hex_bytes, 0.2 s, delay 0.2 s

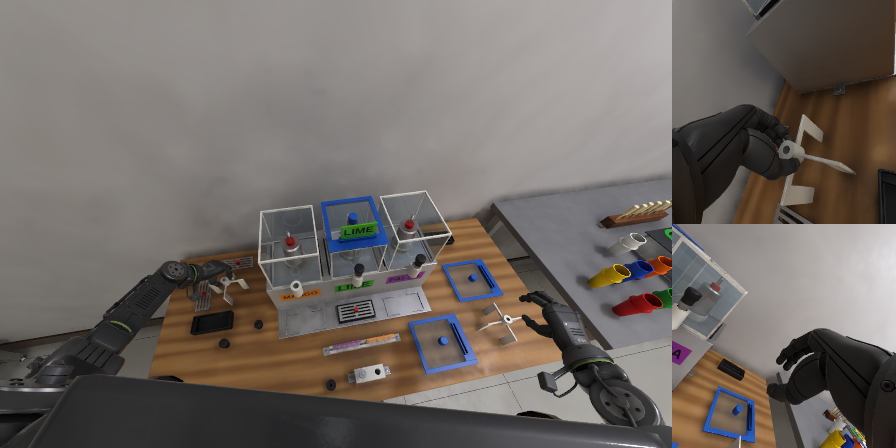R 440 534 171, 5 82 57, 7 -57 82, 28, tips 13 19 105, 20 59 105, 5 59 105, -8 34 55, -18 33 50. L -395 759 345, 0 100 0, -57 0 -82, 19, tips 13 -22 104, 20 -53 105, 5 -53 105, -8 -34 55, -18 -33 49. Base. Head 5 52. Camera 846, 0 79 62, 100 0 0

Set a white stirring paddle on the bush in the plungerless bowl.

800800800800800800A6F8008008008008008008008008008008008008008008007FF7FD7CA800800800F537FE810803800800800800800800800800800800800800800800800800800
